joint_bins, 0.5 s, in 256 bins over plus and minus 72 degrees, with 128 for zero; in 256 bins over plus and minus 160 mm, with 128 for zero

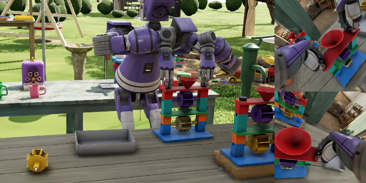R joints 120 34 -82 116 56 -102 95, 524 -88 251, 0 1 -100, 94 -34 0, 23, tips 15 26 124, 24 63 125, 6 64 125, -10 40 66. L joints 90 36 -44 118 51 -96 39, 523 93 250, 0 0 -100, -94 34 0, 22, tips 15 -27 124, 24 -64 126, 7 -64 126, -10 -40 66. Torso joints 383. Base. Camera 2098 -792 665, -91 32 -25, 32 95 4

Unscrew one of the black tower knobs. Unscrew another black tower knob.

128 128 128 128 128 128 128 12 129 138 125 127 122 126 128 122 125 129 128 123 128 128 128 128 128 128 128 13 128 122 126 128 131 127 127 131 127 128 128 125 128 128 128 128
